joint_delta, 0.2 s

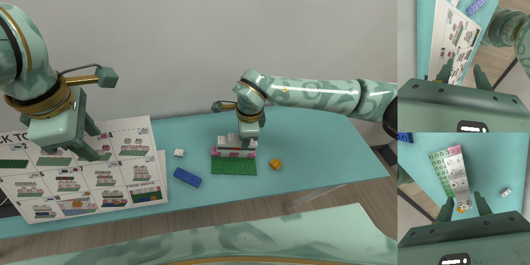R joints 67 43 -84 112 -151 112 134, 391 -198 121, -2 -11 -99, 98 -19 0, 48. L joints 104 49 -93 135 132 -108 37, 323 171 304, 1 0 -100, -99 -11 -1, 48. Torso joints 397. Base. Head -9 57. Camera 116 -10 620, 53 -8 -84, -15 -99 0

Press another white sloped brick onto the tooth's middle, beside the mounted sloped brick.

R503502502503504503498500 B500500500
